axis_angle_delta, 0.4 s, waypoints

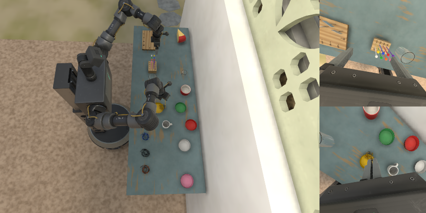R 534 -77 1037, 30 12 -95, 73 -66 15, 3. L 505 382 1046, 0 0 -100, 0 -100 0, 110. Base. Camera 364 -639 2248, 10 37 -92, 99 -9 7

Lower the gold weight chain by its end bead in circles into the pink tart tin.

right position: 0.0 0.0 0.2; rotation: 0.03 -0.99 0.14 0.2; gripper: 0.4
left position: 0.0 0.0 0.0; rotation: -0.13 -0.99 -0.02 0.2
base: 0.0 0.0 0.0
